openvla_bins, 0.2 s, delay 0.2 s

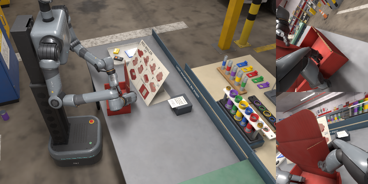R -62 12 1683, -15 -16 98, 98 -14 13, 6, tips 17 36 122, 24 58 123, 6 59 123, -14 62 120. L -161 -12 1875, 27 60 76, -17 -74 65, 70, tips 16 -2 123, 27 -87 125, 6 -90 125, -16 -84 121. Base. Camera 1353, 0 -70 -71

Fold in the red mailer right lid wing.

128 129 126 128 128 128 33 128 126 128 128 130 128 128 129 128 128 130 128 128 128 128 128 128 128 186 128 128 128 128 128 128 128 128 128 128 128 128 128 128 128
